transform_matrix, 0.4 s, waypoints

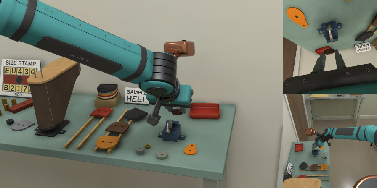R 461 -594 90, 64 -25 -72, 36 93 0, 28. Camera -441 -499 534, 92 0 -40, -3 -100 -7
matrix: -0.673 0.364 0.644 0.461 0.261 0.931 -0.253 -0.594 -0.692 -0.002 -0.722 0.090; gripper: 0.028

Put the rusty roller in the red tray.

matrix: -0.691 0.262 0.674 0.565 0.188 0.965 -0.182 -0.675 -0.698 0.001 -0.716 0.063; gripper: 0.000
